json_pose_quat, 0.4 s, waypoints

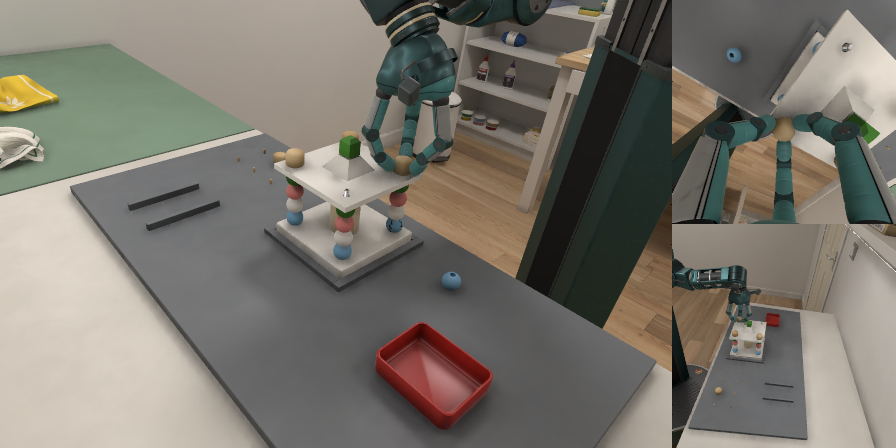R 329 259 154, 0 1 -100, 74 -68 0, 24, tips 0 -20 152, 18 10 152, -18 10 152. Base. Camera 425 835 429, -1 -83 -56, -100 -2 5
{"arm": {"position": [0.329, 0.259, 0.154], "rotation": [0.002, -0.916, -0.402, -0.002], "gripper": 0.024, "thumb": [0.000, -0.020, 0.152], "index": [0.018, 0.010, 0.152], "middle": [-0.018, 0.010, 0.152]}, "base": [0.000, 0.000, 0.000]}

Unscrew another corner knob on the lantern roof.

{"arm": {"position": [0.329, 0.258, 0.153], "rotation": [-0.002, -0.999, -0.042, -0.002], "gripper": 0.032, "thumb": [0.000, -0.025, 0.152], "index": [0.021, 0.012, 0.152], "middle": [-0.021, 0.012, 0.152]}}
